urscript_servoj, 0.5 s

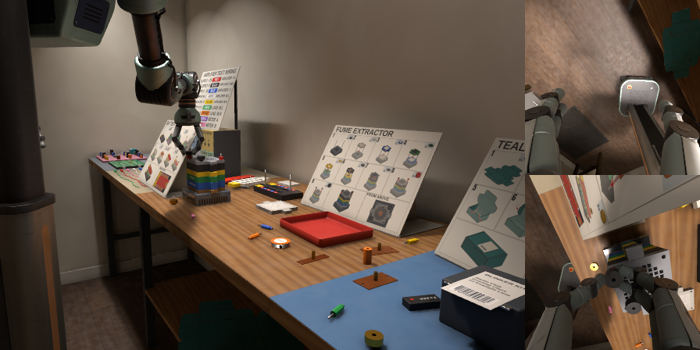R joints 32 -9 68 -8 -100 69, 582 -166 179, 0 0 -100, 42 -91 0, 17, tips 0 -18 145, 12 17 146, -12 16 146. L joints -5 24 123 27 -115 105, 367 309 221, 0 0 -100, 0 -100 0, 126, tips 0 75 145, 12 -74 147, -12 -74 147. Torso joints 891. Base. Camera -796 -615 350, 97 13 -18, 14 -99 0
servoj([0.5634, -0.1529, 1.1816, -0.1325, -1.7491, 1.1983]) # right
rq_move(221) # right
set_thumb([0.000, -0.018, 0.145]) # right
set_index([0.012, 0.017, 0.146]) # right
set_middle([-0.012, 0.016, 0.146]) # right
servoj([-0.0886, 0.4248, 2.1532, 0.4717, -2.0095, 1.8244]) # left
rq_move(0) # left
set_thumb([0.000, 0.075, 0.145]) # left
set_index([0.012, -0.074, 0.147]) # left
set_middle([-0.012, -0.074, 0.147]) # left
set_torso([0.891])
set_base([0.000, 0.000, 0.0000])

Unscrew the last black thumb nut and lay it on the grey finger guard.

servoj([0.5535, -0.1505, 1.2019, -0.1302, -1.7546, 0.0329]) # right
rq_move(252) # right
set_thumb([0.000, -0.010, 0.142]) # right
set_index([0.012, 0.011, 0.144]) # right
set_middle([-0.012, 0.010, 0.144]) # right
servoj([-0.0906, 0.4271, 2.1547, 0.4737, -2.0080, 1.8259]) # left
set_base([0.000, 0.000, 0.0001])
